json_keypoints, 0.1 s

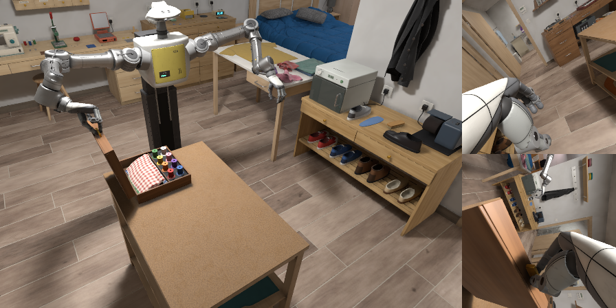R 611 -580 352, 65 12 -75, 2 98 17, 0, tips 17 39 134, 18 58 135, 7 49 68, -11 46 61. L 564 496 194, 9 -6 -99, -99 -9 -9, 50, tips 13 -18 134, 25 -83 136, 7 -83 135, -11 -84 131. Base. Camera 1834 -769 1054, -65 48 -59, 58 82 2
{"right": {"points": [533.6, -593.8, 442.8, 611.2, -589.4, 350.8, 611.6, -569.7, 354.2], "thumb": [16.7, 39.3, 133.8], "index": [17.7, 57.6, 135.4], "middle": [7.1, 48.7, 67.9], "ring": [-11.2, 46.0, 60.6]}, "left": {"points": [553.2, 503.5, 312.8, 529.7, 493.0, 190.5, 598.7, 499.5, 196.5], "thumb": [13.2, -17.6, 134.1], "index": [24.7, -83.5, 135.6], "middle": [6.6, -83.3, 135.5], "ring": [-11.3, -84.3, 131.4]}, "base": [0.0, 0.0, 0.000]}

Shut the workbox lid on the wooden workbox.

{"right": {"points": [533.8, -572.3, 446.3, 611.3, -572.7, 354.1, 611.7, -552.9, 356.6], "thumb": [18.8, 57.8, 126.8], "index": [21.5, 38.7, 127.4], "middle": [7.1, 48.7, 67.5], "ring": [-11.1, 47.2, 60.1]}, "left": {"points": [553.0, 503.6, 312.8, 529.4, 493.1, 190.5, 598.7, 499.6, 196.5], "thumb": [12.8, -17.5, 134.0], "index": [25.5, -83.3, 135.4], "middle": [6.5, -83.8, 135.9]}}
